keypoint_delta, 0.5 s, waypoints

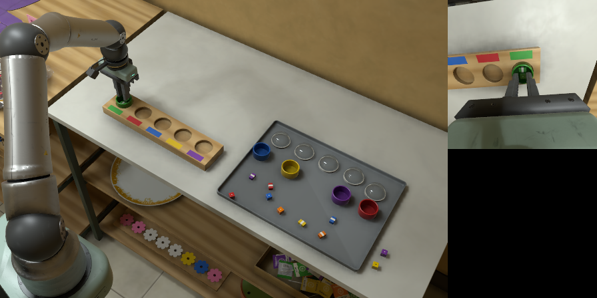R -295 1117 1136, 0 100 0, -82 0 58, 16. Base. Camera 1181, 1 77 64, 100 -1 0

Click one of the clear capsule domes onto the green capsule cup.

R593484473503500502499500497 B500500500
